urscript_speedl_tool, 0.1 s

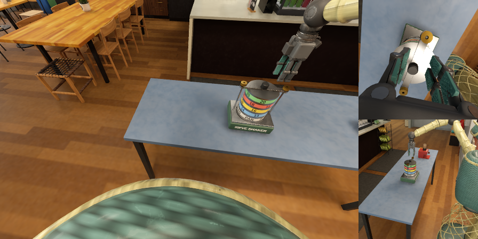R 456 377 571, 0 100 0, -8 0 -100, 44. Base. Camera 701, 0 77 64, 100 0 0

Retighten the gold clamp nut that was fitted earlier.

speedl(in_tool([-0.065, -0.023, -0.007, 0.01, 0.00, -1.63]), a=5)
rq_move(154)
set_base([0.000, 0.000, 0.00])
